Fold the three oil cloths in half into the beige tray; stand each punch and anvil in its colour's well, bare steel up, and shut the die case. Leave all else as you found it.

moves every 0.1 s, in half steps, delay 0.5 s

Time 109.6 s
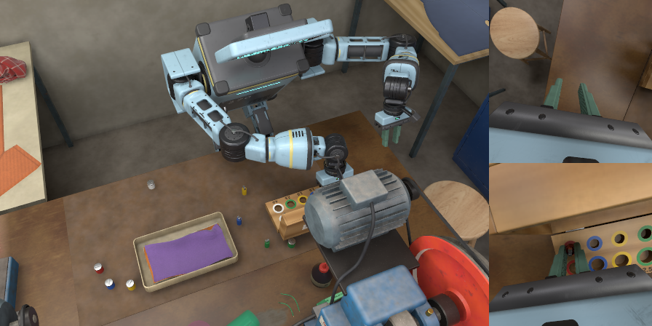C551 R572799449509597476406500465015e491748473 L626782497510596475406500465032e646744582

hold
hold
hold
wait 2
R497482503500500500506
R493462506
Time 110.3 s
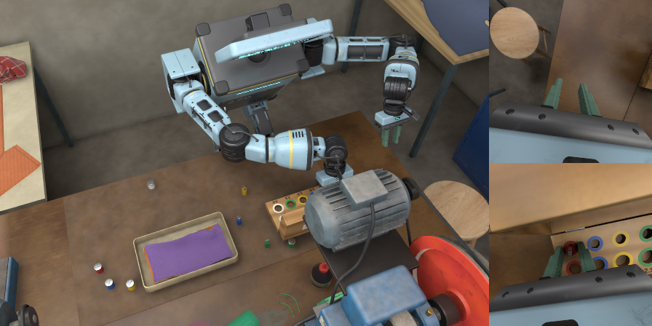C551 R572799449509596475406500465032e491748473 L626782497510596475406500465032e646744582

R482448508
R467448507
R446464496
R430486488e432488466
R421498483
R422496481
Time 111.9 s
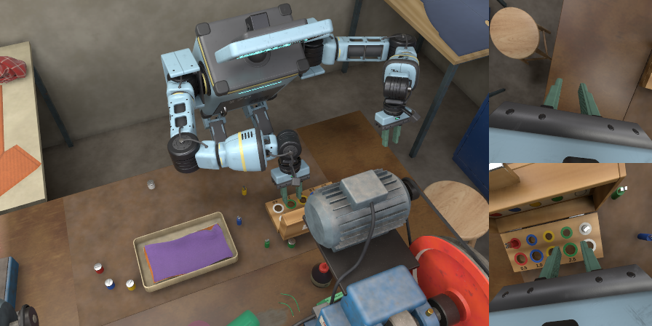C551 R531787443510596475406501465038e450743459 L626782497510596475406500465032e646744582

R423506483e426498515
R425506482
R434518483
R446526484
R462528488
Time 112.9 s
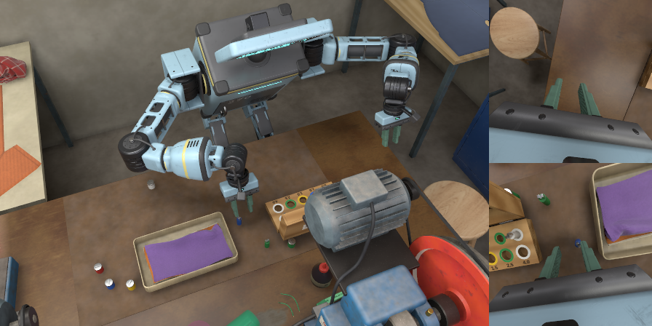C551 R495791435510596476407500465038e416747464 L626782497510596475406500465032e646744582

hold
R500506500500500500492
R499512502
R499520502
R500524500
R500524500
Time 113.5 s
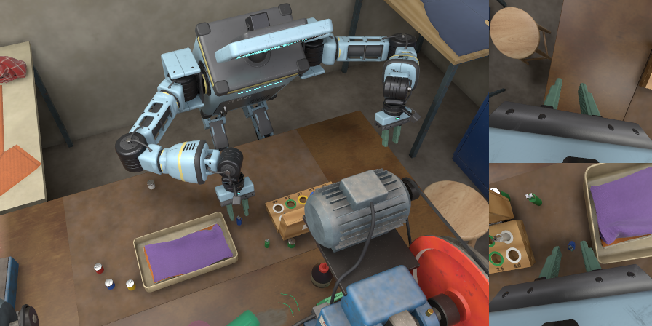C551 R492794434509597476406500465038e413748465 L626782497510596475406500465032e646744582

R500522500
R499518502
R500512500
R500506500
hold
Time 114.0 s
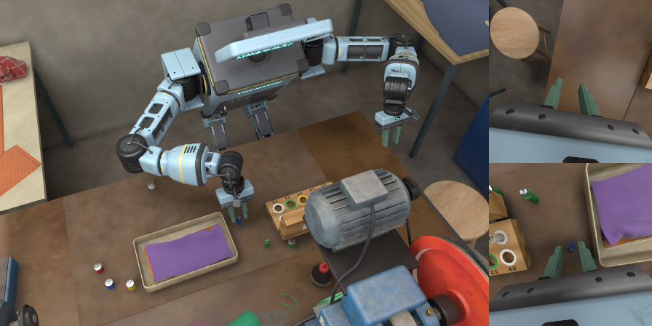C551 R492798434509597476406500465030e413750465 L626782497510596475406500465032e646744582

hold
hold
R500500500500500500470
hold
hold
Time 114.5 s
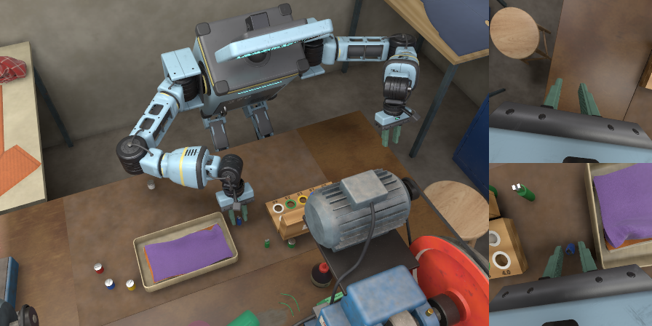C551 R492802434509597476406500465030e413752466 L626782497510596475406500465032e646744582

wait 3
R500482500
R502460501e501476498
R511438504
R524430509
R544446513
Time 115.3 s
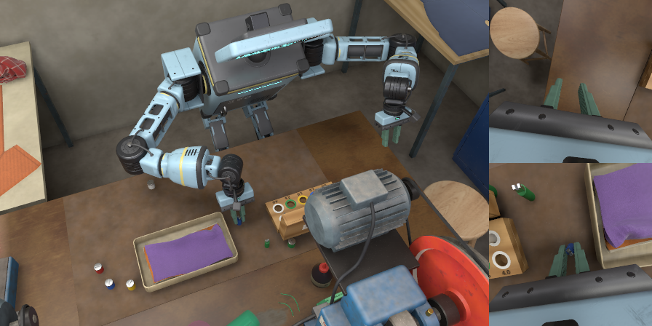C551 R492802434509597476406500465015e413752466 L626782497510596475406500465032e646744582

R562468517
R573484521
R579490524e570486484
R581494524
R581496524500500500500
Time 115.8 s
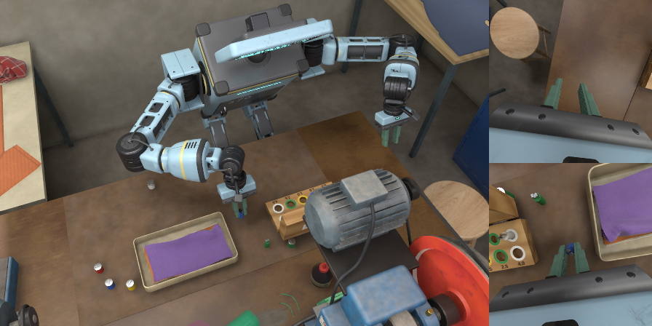C551 R496789435510596475407500465015e418746463 L626782497510596475406500465032e646745582

R581498522
R583500519
R582502516e578494502
R582502516e579492506
R582502514e579494511
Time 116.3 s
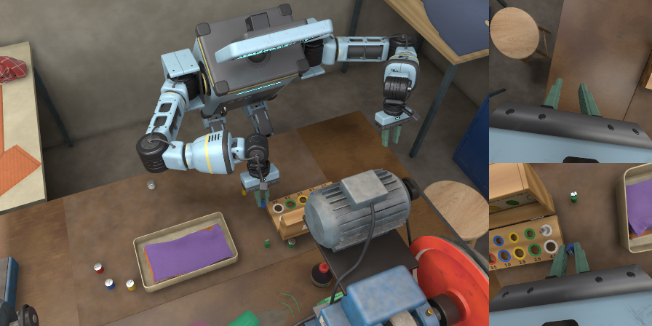C551 R514785440509597476406500465015e433743460 L626782497510596475406500465032e646744582

R583504512
R581510507
R579514500
R568522496
R552530494
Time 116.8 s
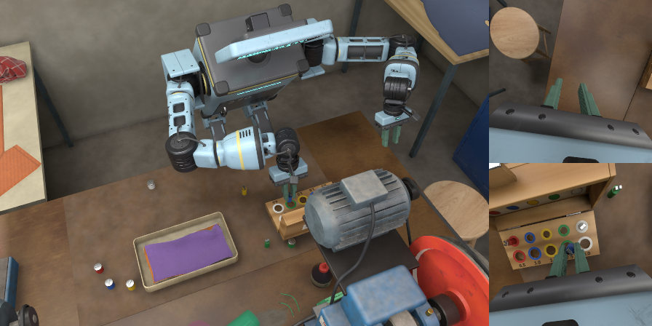C551 R538785446509597476406500465015e460742460 L626782497510596475406500465032e646744582

R531534492
R515530493
R506518496
hold
hold
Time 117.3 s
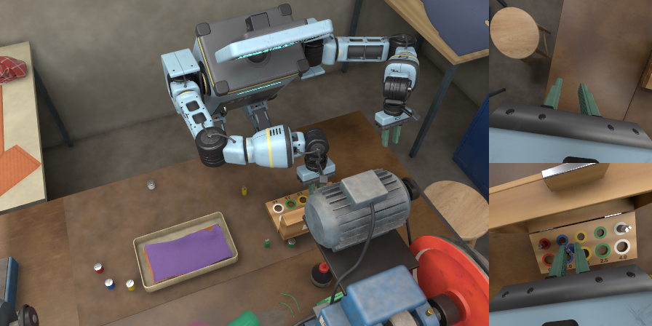C551 R558789446509597476406500465015e478744466 L626782497510596475406500465032e646744582

hold
hold
R499500502
R499504502
R499506502
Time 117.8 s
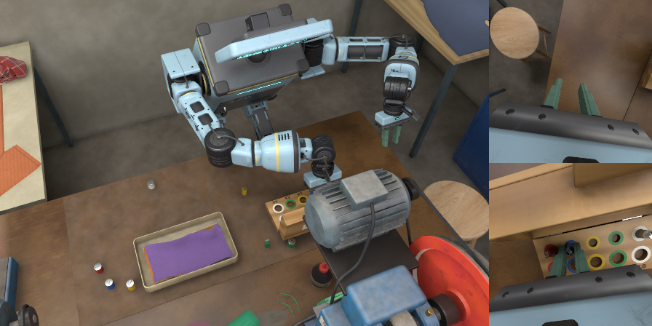C551 R561795445509597476406500465015e480747467 L626782497510596475406500465032e646744582

R500506500
R500504500
R500504500
R500504500
R500504500
R500504500
hold
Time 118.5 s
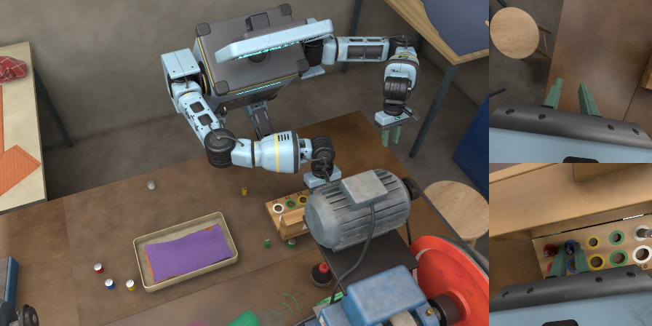C551 R561796445509597476406500465015e480747467 L626782497510596475406500465032e646745582

hold
hold
R500502500
R500504500e500494500
R500506500
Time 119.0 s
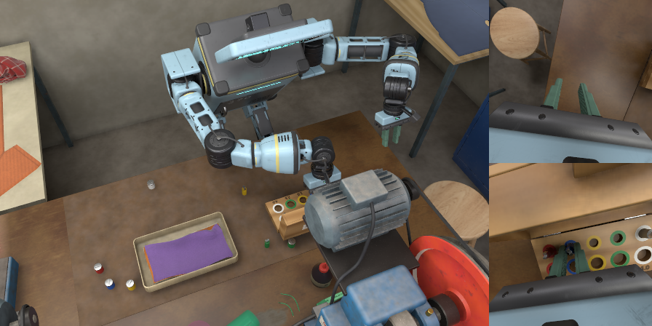C551 R561797445509597476406500465015e480748467 L626782497510596475406500465032e646745582

R500506500
R500508500
R500506500
hold
hold
hold
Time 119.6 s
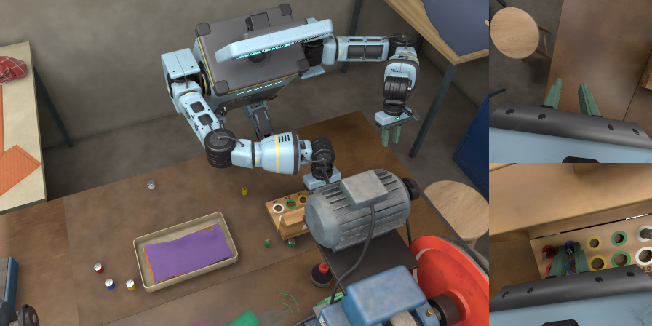C551 R561798445509597476406500465015e480748467 L626782497510596475406500465032e646744582

R500504500500500500517
hold
hold
hold
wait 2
R499480504500500500506
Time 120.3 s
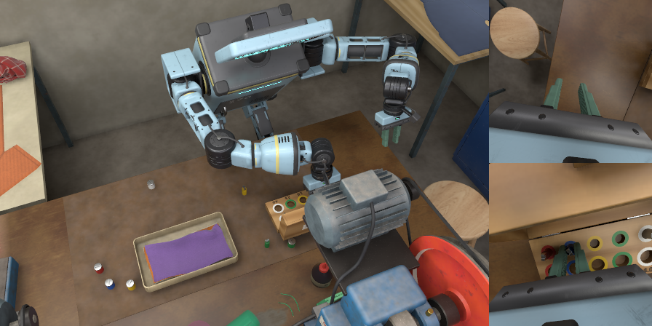C551 R561799445509597476406500465018e480748467 L626782497510596475406500465032e646744582

R493462508
R481448512
R466448517
R446464518
R427488517e432490476
R419500516
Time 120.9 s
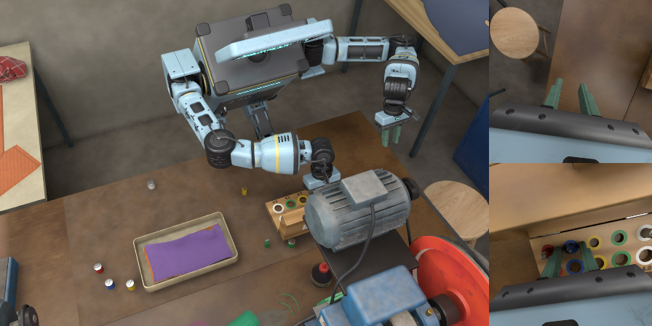C551 R561796446510597476406500465038e480748467 L626782497510596475406500465032e646744582

R418500518
R420500519
R419502516
R419502516
R421502517e423496499
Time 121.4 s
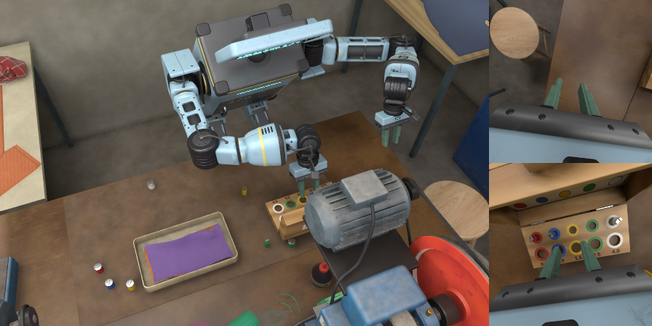C551 R548788450510596475406500465038e469743462 L626782497510596475406500465032e646745582

R420502519e422498502
R420500519e427500506
R421500517
R423502518
R433516519
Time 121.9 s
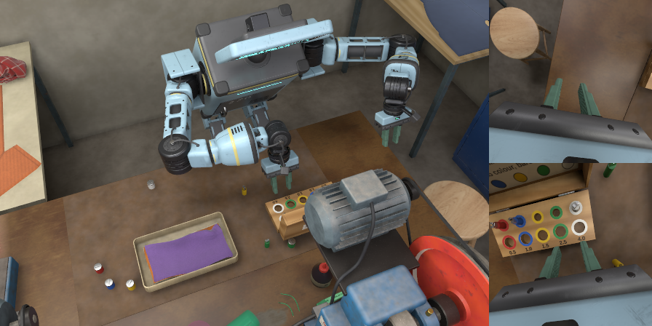C551 R524788455510596475406501465038e443744459 L626782497510596475406500465032e646745582

R445528522
R461528519
R473522513
R486512508
hold
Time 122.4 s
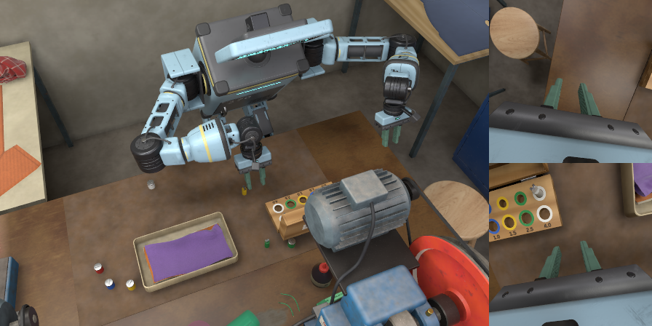C551 R505788460510596475406501465038e427744461 L626782497510596475406500465032e646745582

hold
hold
hold
R500506500500500500492
R500514500
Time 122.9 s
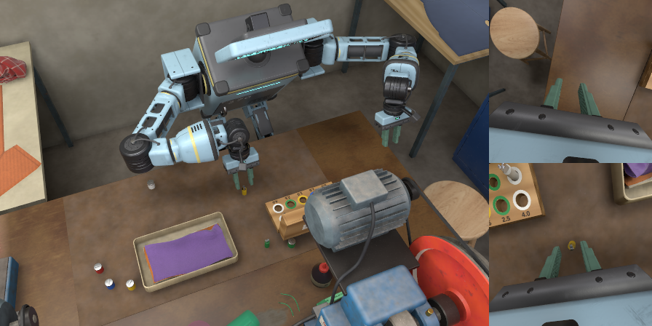C551 R497794464510596476406500465038e417748464 L626782497510596475406500465032e646744582

R500520500
R500524500
R500524500
R500522500
R499518502
R500512500
R500506500
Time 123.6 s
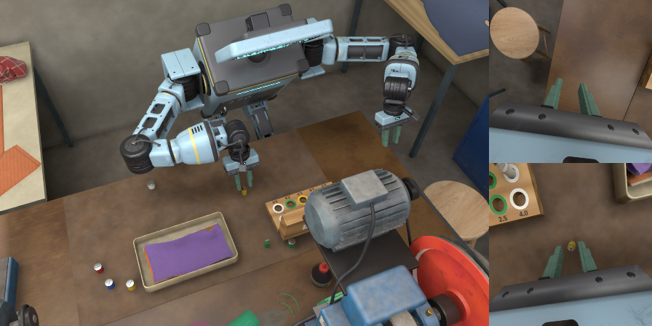C551 R497797464509597476406500465030e417750464 L626782497510596475406500465032e646744582

hold
hold
hold
R500500500500500500470
hold
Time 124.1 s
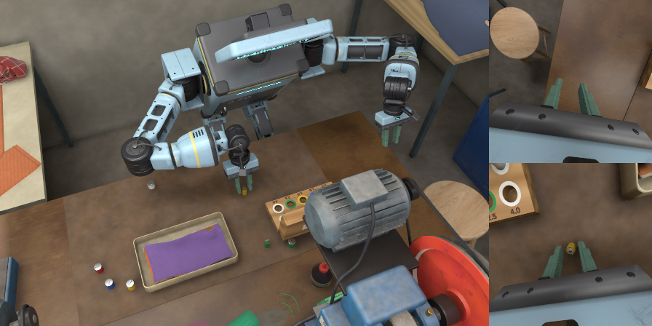C551 R497802464509597476406500465030e417752464 L626782497510596475406500465032e646744582

hold
hold
hold
hold
hold
hold
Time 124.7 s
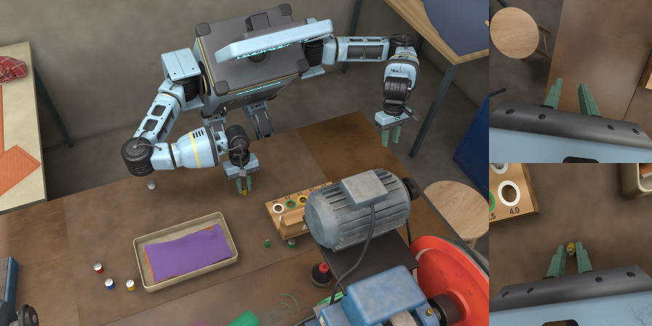C551 R497802464509597476406500465015e417752464 L626782497510596475406500465032e646744582

R500480500e498482499
R503460499
R521444491
R543442482
R564458477
R576476475
R580488475
R581492473e576486491
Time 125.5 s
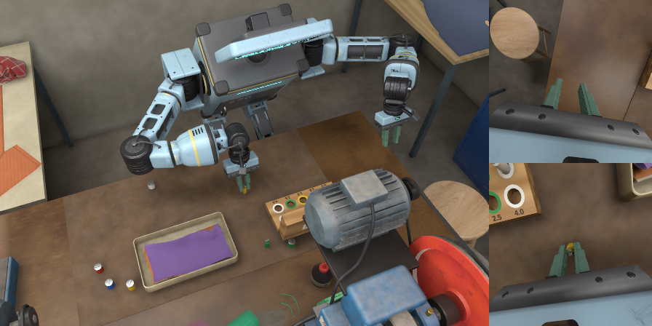C551 R498796464510597476406500465015e418748463 L626782497510596475406500465032e646744582

R581494473
R582494476
R582494476
R581496473
R577502465
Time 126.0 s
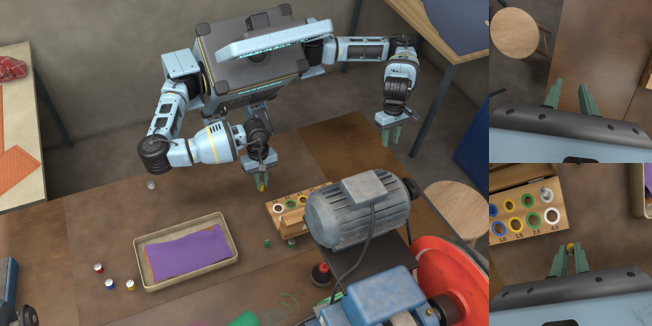C551 R514788458509597476406500465015e434745460 L626782497510596475406500465032e646744582

R571510459
R558520460
R544528468
R529532481e529510507
R516530491
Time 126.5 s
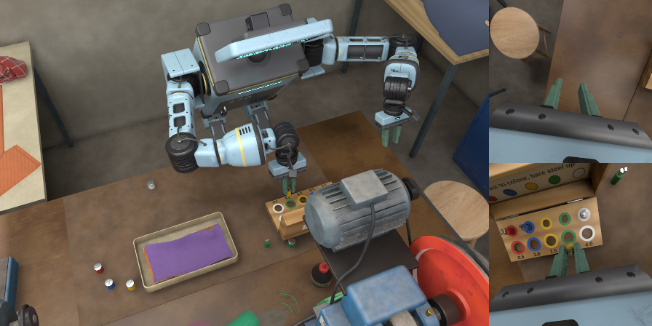C551 R538787450509597476406500465015e459743460 L626782497510596475406500465032e646744582

R506518496
hold
hold
hold
hold
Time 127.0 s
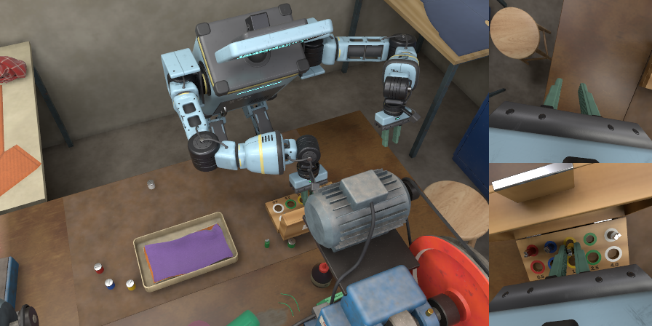C551 R550793442509597476406500465015e470746463 L626782497510596475406500465032e646744582

R499502502
R497504501
R498506499
R500506500
R500506500
R500506500
R500506500
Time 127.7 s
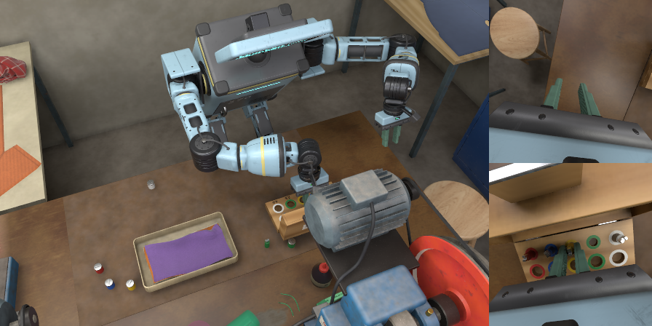C551 R551795442510597476406500465015e469747463 L626782497510596475406500465032e646744582

R500506500
hold
hold
hold
R500502500
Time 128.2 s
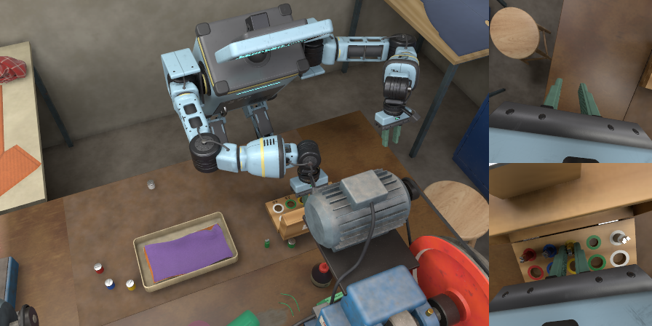C551 R551797441509597476406500465015e469748463 L626782497510596475406500465032e646744582

R500504500
R500506500
R500506500
R500506500
R500506500
hold
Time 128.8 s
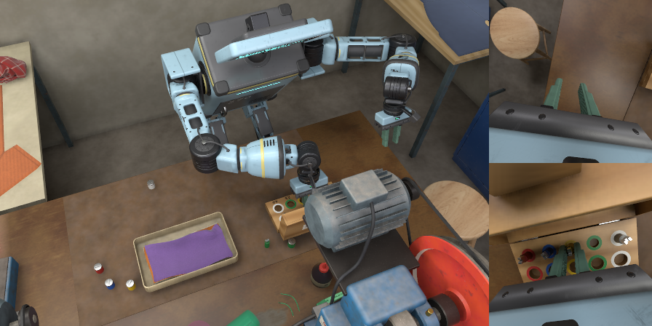C551 R551798442509597476406500465015e469748463 L626782497510596475406500465032e646744582

hold
hold
R500504500500500500517
hold
hold
hold
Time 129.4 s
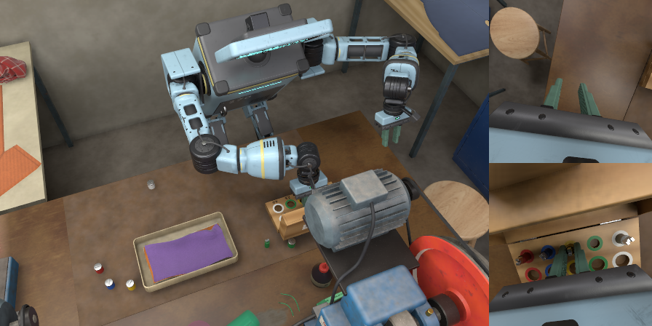C551 R550799442510596476406500465015e469749463 L626782497510596475406500465032e646744582

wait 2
R497482503502500501506
R493462508
R481446512500498500500
R467446513500492500500e467466492
R452464501500482500500
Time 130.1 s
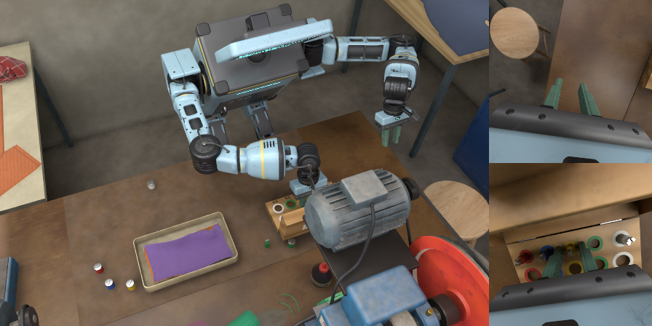C551 R550799441510596476406500465032e469749463 L626782497510596475406500465032e646744582

R444484489500474500500
R440496484500470500500
R440496484500468500500
R440496484500468500500
R442496482500470500500
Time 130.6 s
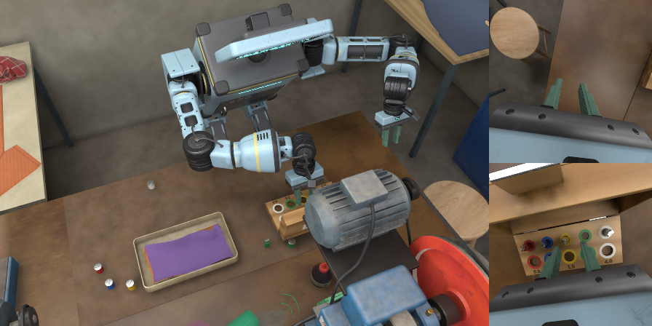C551 R544788444511597476409500459038e462743461 L626782497510596475406500465032e646744582

R447498482502470501500
R453498482502468501500
R462500481500468500500e458498503
R467500481500470500500
R469500480499470502500
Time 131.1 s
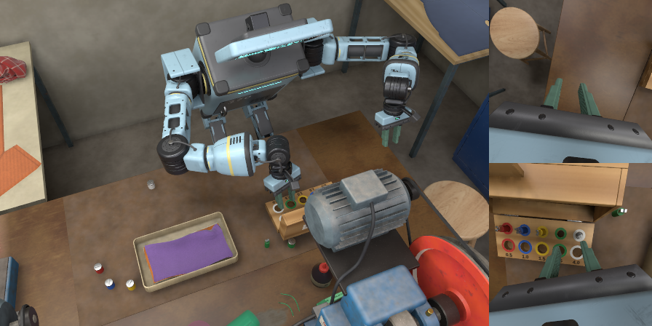C551 R528787439518596480424500434038e443745459 L626782497510596475406500465032e646744582

R469498480500468500500
R469500480500468500500
R469500480500468500500
R469502480500470500500
R474502477500470500500
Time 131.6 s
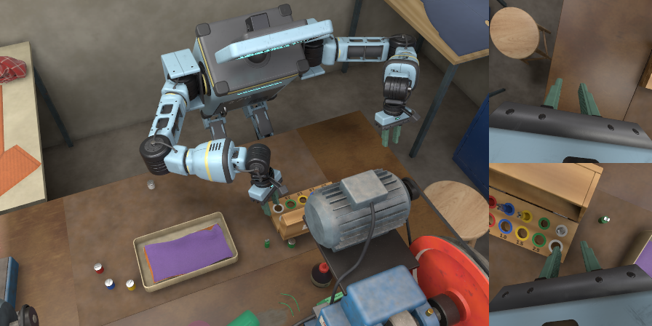C551 R517786434522597486447500416038e432746460 L626782497510596475406500465032e646745582

R489504468500468500500
R505506459500468500500
R513510454500468500500
R515512454500470500500
R516516459498474499500e541498494
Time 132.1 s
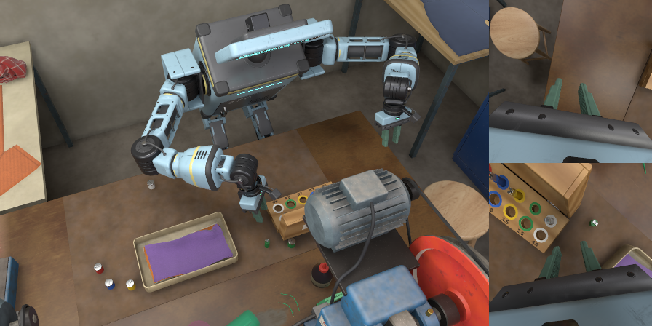C551 R509787429525597493473500404038e426748461 L626782497510596475406500465032e646745582

R516520463498478499500
R517522472498484499500
R516526480499490502500
R509516488
R501506496500498500500
